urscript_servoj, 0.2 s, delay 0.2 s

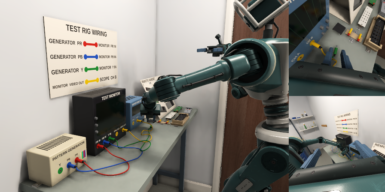R joints 36 29 16 125 -74 84 -14, 380 -169 466, 28 96 -7, 96 -28 0, 110. L joints 65 45 -87 86 88 -35 -21, 563 141 62, 37 -54 -76, -82 -57 1, 26. Torso joints 409. Base. Camera -155 1065 427, 63 -75 -19, -77 -64 1
servoj([0.6216, 0.5126, 0.2719, 2.1880, -1.2932, 1.4701, -0.2518]) # right
rq_move(0) # right
servoj([1.1364, 0.7858, -1.5229, 1.4979, 1.5336, -0.6051, -0.3683]) # left
rq_move(195) # left
set_torso([0.409])
set_base([0.000, 0.000, 0.0000])

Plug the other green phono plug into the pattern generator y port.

servoj([1.0473, 0.7062, -1.4912, 1.3589, 1.6200, -0.5593, -0.5745]) # left
set_base([0.000, 0.000, -0.0001])
